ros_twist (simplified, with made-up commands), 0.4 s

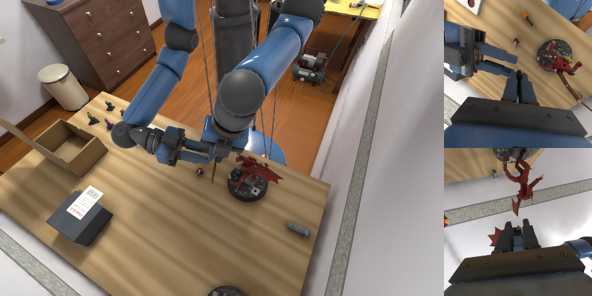R 409 -248 199, 48 86 -15, -87 49 3, 23. L 435 -227 226, -14 -22 -96, 36 90 -26, 11. Base. Camera 726 -276 687, -55 13 -83, 28 96 -4

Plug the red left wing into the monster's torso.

right_twist: {linear: {x: -0.013, y: -0.073, z: 0.008}, angular: {x: -0.19, y: 0.36, z: -0.08}}
right_gripper: {position: 0.023}
left_twist: {linear: {x: -0.001, y: 0.008, z: -0.003}, angular: {x: 0.00, y: -0.01, z: -0.24}}
left_gripper: {position: 0.000}
cmd_vel: {linear: {x: 0.000, y: 0.000}, angular: {z: 0.000}}
